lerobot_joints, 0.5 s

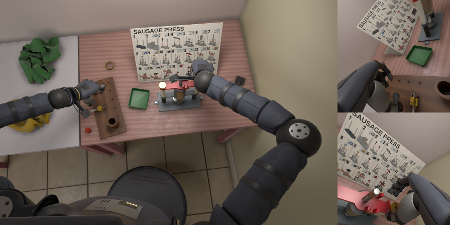R joints 95 37 -120 94 53 -46 75, 616 -169 980, -1 0 -100, 100 9 -1, 39, tips 10 14 125, 23 68 125, 6 69 125, -10 40 66, -22 39 60. L joints 65 62 -98 107 44 -33 39, 498 238 893, 0 0 -100, -88 48 0, 21, tips 17 -22 107, 17 -71 108, 7 -44 74, -10 -40 66, -22 -39 59. Torso joints 798. Base. Camera 209 -124 1869, 26 4 -96, 15 -99 0
{"right_j1.pos": 95.2, "right_j2.pos": 36.7, "right_j3.pos": -119.6, "right_j4.pos": 94.4, "right_j5.pos": 52.5, "right_j6.pos": -46.2, "right_j7.pos": 74.9, "right_grip.pos": 41, "right_thumb_x.pos": 9.7, "right_thumb_y.pos": 14.3, "right_thumb_z.pos": 124.7, "right_index_x.pos": 23.5, "right_index_y.pos": 68.3, "right_index_z.pos": 125.2, "right_middle_x.pos": 6.3, "right_middle_y.pos": 68.7, "right_middle_z.pos": 125.0, "right_ring_x.pos": -9.7, "right_ring_y.pos": 40.3, "right_ring_z.pos": 65.6, "right_little_x.pos": -21.6, "right_little_y.pos": 39.0, "right_little_z.pos": 59.9, "left_j1.pos": 65.3, "left_j2.pos": 62.1, "left_j3.pos": -98.5, "left_j4.pos": 107.3, "left_j5.pos": 43.8, "left_j6.pos": -32.8, "left_j7.pos": 39.1, "left_grip.pos": 21, "left_thumb_x.pos": 17.1, "left_thumb_y.pos": -21.9, "left_thumb_z.pos": 106.8, "left_index_x.pos": 17.2, "left_index_y.pos": -71.4, "left_index_z.pos": 108.2, "left_middle_x.pos": 6.5, "left_middle_y.pos": -43.6, "left_middle_z.pos": 74.4, "left_ring_x.pos": -9.8, "left_ring_y.pos": -40.1, "left_ring_z.pos": 66.1, "left_little_x.pos": -21.6, "left_little_y.pos": -39.5, "left_little_z.pos": 59.2, "t1.pos": 797.6, "forward.pos": 0.0, "left.pos": 0.0, "turn_left.pos": 0.0}

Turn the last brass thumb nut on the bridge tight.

{"right_j1.pos": 95.8, "right_j2.pos": 45.3, "right_j3.pos": -120.9, "right_j4.pos": 102.8, "right_j5.pos": 47.2, "right_j6.pos": -46.3, "right_j7.pos": 76.7, "right_grip.pos": 30, "right_thumb_x.pos": 15.7, "right_thumb_y.pos": 25.3, "right_thumb_z.pos": 124.5, "right_index_x.pos": 23.6, "right_index_y.pos": 68.5, "right_index_z.pos": 125.3, "right_middle_x.pos": 6.3, "right_middle_y.pos": 68.5, "right_middle_z.pos": 125.0, "right_ring_x.pos": -9.7, "right_ring_y.pos": 40.3, "right_ring_z.pos": 65.7, "right_little_x.pos": -21.4, "right_little_y.pos": 39.0, "right_little_z.pos": 60.0, "left_j1.pos": 64.8, "left_j2.pos": 61.8, "left_j3.pos": -98.4, "left_j4.pos": 107.0, "left_j5.pos": 43.0, "left_j6.pos": -32.7, "left_j7.pos": 39.6, "left_grip.pos": 21, "left_thumb_x.pos": 17.1, "left_thumb_y.pos": -22.0, "left_thumb_z.pos": 106.8, "left_index_x.pos": 17.2, "left_index_y.pos": -71.4, "left_index_z.pos": 108.2, "left_middle_x.pos": 6.6, "left_middle_y.pos": -43.6, "left_middle_z.pos": 73.7, "left_ring_x.pos": -9.9, "left_ring_y.pos": -40.1, "left_ring_z.pos": 65.6, "left_little_x.pos": -21.4, "left_little_y.pos": -39.5, "left_little_z.pos": 59.2, "t1.pos": 802.5, "forward.pos": 0.3, "left.pos": 0.0, "turn_left.pos": 0.2}
